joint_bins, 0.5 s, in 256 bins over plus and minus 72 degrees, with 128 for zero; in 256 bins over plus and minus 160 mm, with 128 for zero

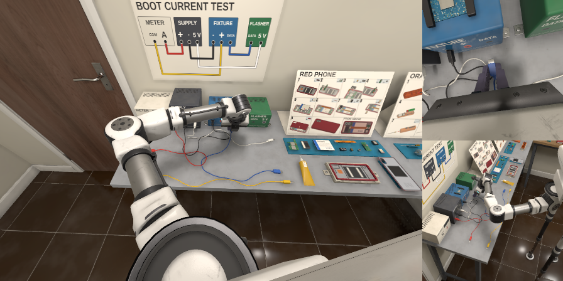R joints -27 89 94 109 -63 -78 -71, 755 -243 55, 43 -9 -90, -25 -97 -1, 15. Torso joints 625. Camera 246 -18 593, 64 -15 -76, -24 -97 0

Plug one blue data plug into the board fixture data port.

131 127 128 121 128 130 134 0 128
